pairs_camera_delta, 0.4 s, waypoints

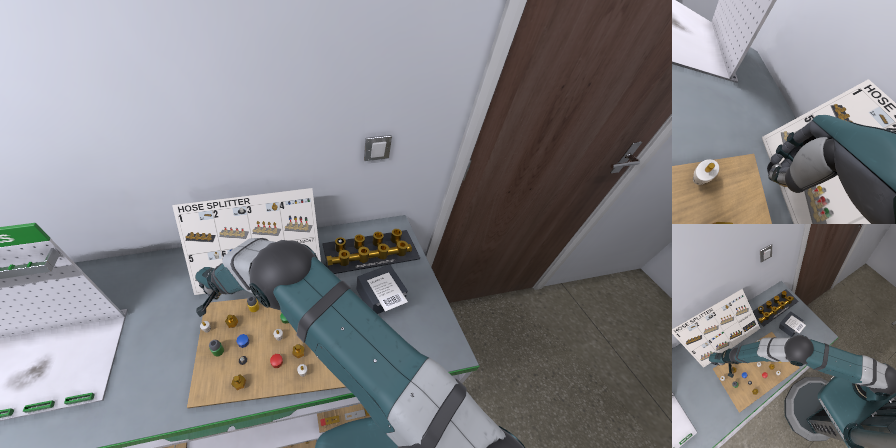R -361 205 962, -7 64 77, -73 -55 40, 4, tips 16 36 124, 24 55 125, 6 55 126. Base. Camera 928, 0 -69 -72

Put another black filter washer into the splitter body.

position x=+78 y=-59 z=+1 rotation rx=-0.3 ry=+5.2 rz=+4.9 grip=-3 thumb thumb_x=+0 thumb_y=+8 thumb_z=-3 index index_x=+0 index_y=-2 index_z=+0 middle middle_x=+0 middle_y=-5 middle_z=-2 | base forward=+0 left=+0 turn_left=+0.0
